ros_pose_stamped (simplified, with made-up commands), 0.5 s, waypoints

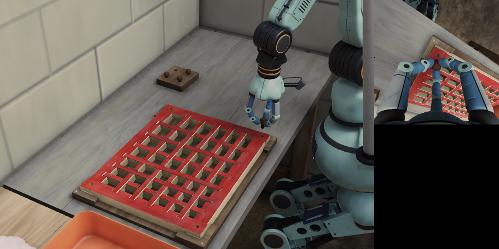R 182 194 91, 0 -1 -100, 18 98 -1, 13, tips 0 -15 146, 12 7 146, -13 7 146. Base. Camera 24 1354 889, 26 -78 -58, -95 -31 0
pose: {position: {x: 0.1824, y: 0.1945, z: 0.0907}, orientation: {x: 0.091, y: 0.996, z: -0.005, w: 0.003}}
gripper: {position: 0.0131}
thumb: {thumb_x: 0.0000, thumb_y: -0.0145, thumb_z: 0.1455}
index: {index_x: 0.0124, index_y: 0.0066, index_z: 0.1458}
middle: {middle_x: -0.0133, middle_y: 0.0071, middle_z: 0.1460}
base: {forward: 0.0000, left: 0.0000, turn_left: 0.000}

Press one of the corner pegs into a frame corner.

pose: {position: {x: 0.1811, y: 0.1965, z: 0.0810}, orientation: {x: 0.092, y: 0.996, z: -0.003, w: 0.000}}
gripper: {position: 0.0002}
thumb: {thumb_x: 0.0000, thumb_y: -0.0014, thumb_z: 0.1389}
index: {index_x: -0.0044, index_y: -0.0017, index_z: 0.1358}
middle: {middle_x: 0.0040, middle_y: -0.0036, middle_z: 0.1358}
base: {forward: 0.0001, left: 0.0001, turn_left: 0.000}
